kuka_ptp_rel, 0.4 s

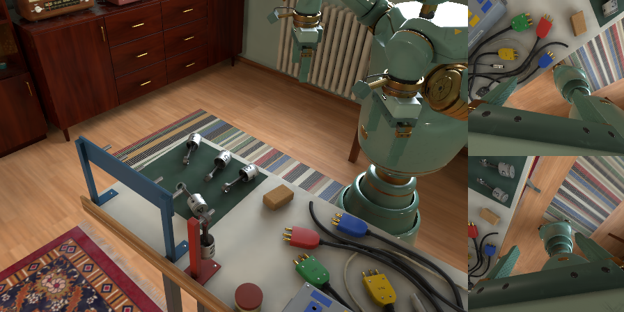R joints 132 5 -97 87 -90 106 -134, 407 56 1145, -1 0 -100, 0 -100 0, 110. L joints 28 135 -7 126 163 -95 49, 297 401 1144, 0 0 -100, -1 -100 0, 110. Torso joints 296. Camera 648 1024 1606, -6 -78 -62, -100 5 3

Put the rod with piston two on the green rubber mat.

R: PTP_REL {A1 0.66, A2 0.22, A3 0.41, A4 0.76, A5 -0.07, A6 -0.31, A7 0.84}
L: PTP_REL {A1 1.49, A2 -1.14, A3 0.18, A4 0.12, A5 0.32, A6 -1.75, A7 1.38}
SET_torso({t1 -6.3})
